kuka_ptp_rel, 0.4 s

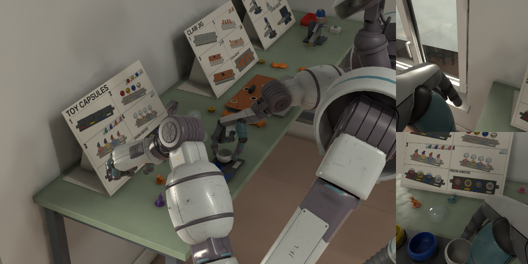R joints 25 62 -28 129 34 -47 69, 549 -206 42, 4 49 -87, 100 -8 1, 31, tips 21 22 153, 22 92 155, 9 55 78. L joints 40 37 -11 135 23 -97 79, 637 241 227, 30 -39 -87, -79 -62 1, 40, tips 22 -17 153, 22 -99 155, 8 -54 92. Torso joints 480. Camera -47 1286 1113, 36 -77 -53, -91 -42 -1

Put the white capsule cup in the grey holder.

R: PTP_REL {A1 0.15, A2 -0.27, A3 -0.57, A4 -0.69, A5 0.20, A6 0.68, A7 -0.93}
R: GRIP(15.3)
L: PTP_REL {A1 -0.01, A2 0.00, A3 0.01, A4 -0.12, A5 0.03, A6 0.09, A7 -0.04}
L: GRIP(39.6)
